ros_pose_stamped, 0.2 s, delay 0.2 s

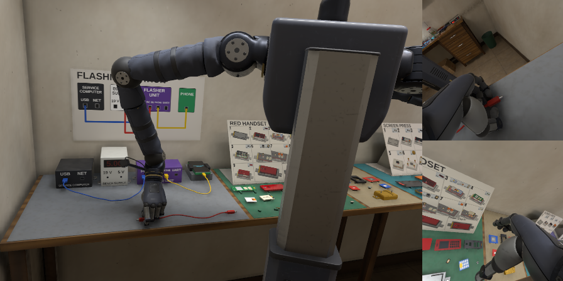R 492 -130 1115, 0 0 -100, 100 0 0, 96, tips 15 -12 123, 21 106 124, 4 106 125, -13 107 122, -28 104 102. L 49 474 795, -7 12 -99, 88 47 -1, 12, tips 17 -27 106, 17 -66 108, 7 -43 74, -10 -40 66, -21 -40 60. Base. Camera -783 142 1341, 95 15 -27, 18 -98 8
right_pose: {position: {x: 0.4920, y: -0.1296, z: 1.1154}, orientation: {x: -0.708, y: -0.706, z: 0.001, w: 0.001}}
right_gripper: {position: 0.0960}
right_thumb: {thumb_x: 0.0150, thumb_y: -0.0120, thumb_z: 0.1231}
right_index: {index_x: 0.0211, index_y: 0.1056, index_z: 0.1242}
right_middle: {middle_x: 0.0040, middle_y: 0.1063, middle_z: 0.1253}
right_ring: {ring_x: -0.0125, ring_y: 0.1067, ring_z: 0.1216}
right_little: {little_x: -0.0282, little_y: 0.1044, little_z: 0.1022}
left_pose: {position: {x: 0.0491, y: 0.4744, z: 0.7955}, orientation: {x: -0.512, y: -0.856, z: -0.032, w: 0.060}}
left_gripper: {position: 0.0125}
left_thumb: {thumb_x: 0.0174, thumb_y: -0.0273, thumb_z: 0.1061}
left_index: {index_x: 0.0173, index_y: -0.0662, index_z: 0.1078}
left_middle: {middle_x: 0.0065, middle_y: -0.0434, middle_z: 0.0738}
left_ring: {ring_x: -0.0096, ring_y: -0.0399, ring_z: 0.0659}
left_little: {little_x: -0.0210, little_y: -0.0395, little_z: 0.0596}
base: {forward: 0.0000, left: 0.0000, turn_left: 0.000}

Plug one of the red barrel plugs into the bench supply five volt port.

right_pose: {position: {x: 0.4920, y: -0.1293, z: 1.1155}, orientation: {x: -0.708, y: -0.706, z: 0.001, w: 0.001}}
left_pose: {position: {x: 0.0490, y: 0.4745, z: 0.7946}, orientation: {x: -0.512, y: -0.856, z: -0.032, w: 0.060}}
left_gripper: {position: 0.0033}
left_thumb: {thumb_x: 0.0174, thumb_y: -0.0322, thumb_z: 0.1061}
left_index: {index_x: 0.0180, index_y: -0.0574, index_z: 0.1078}
left_middle: {middle_x: 0.0065, middle_y: -0.0434, middle_z: 0.0737}
left_ring: {ring_x: -0.0096, ring_y: -0.0399, ring_z: 0.0654}
left_little: {little_x: -0.0209, little_y: -0.0395, little_z: 0.0597}
base: {forward: -0.0001, left: 0.0000, turn_left: 0.000}
